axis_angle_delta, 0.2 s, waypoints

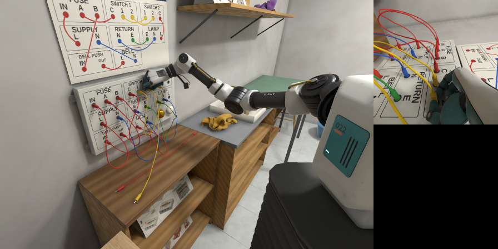R 621 -575 1124, 69 -29 -66, 58 78 26, 2, tips 20 34 106, 18 57 108, 6 45 63, -10 43 56, -22 42 51. Base. Camera 405 329 1404, 1 -88 -47, -100 -1 0

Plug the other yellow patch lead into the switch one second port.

position: 0.3 -0.4 -0.2; rotation: -0.41 -0.33 -0.85 0.3; gripper: 0.0; thumb: 0.0 1.9 -1.1; index: 0.4 -1.8 -1.2; middle: 0.0 0.0 0.1; ring: 0.0 0.0 0.0; little: 0.0 0.0 0.0
base: 0.0 0.0 0.0
